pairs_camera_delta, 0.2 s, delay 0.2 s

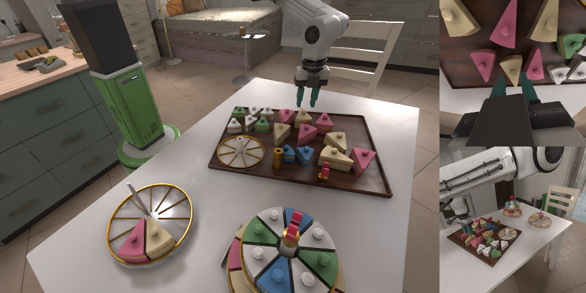R 304 -155 715, 10 74 66, -98 -3 19, 34. Base. Camera 484, -10 -74 -66

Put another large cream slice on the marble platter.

position x=+1 y=+10 z=+9 | base forward=+0 left=+0 turn_left=+0.0
